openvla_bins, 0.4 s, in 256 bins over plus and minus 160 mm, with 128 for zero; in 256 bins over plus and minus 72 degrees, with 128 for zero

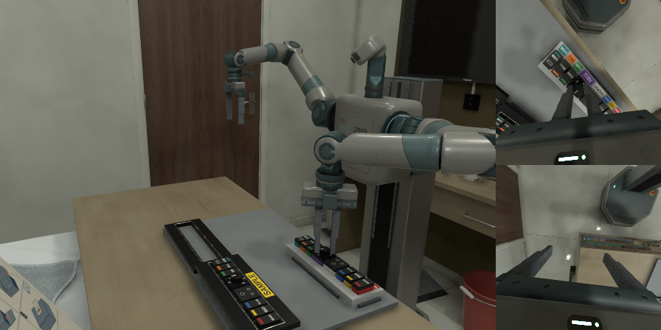R -58 -205 1722, 0 96 28, 40 26 -88, 128. L 194 208 969, -1 96 28, 99 5 -12, 26. Base. Camera 545, 1 -96 -28

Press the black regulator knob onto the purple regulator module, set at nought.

128 128 128 128 128 128 255 128 131 129 128 128 128 26 128 128 128
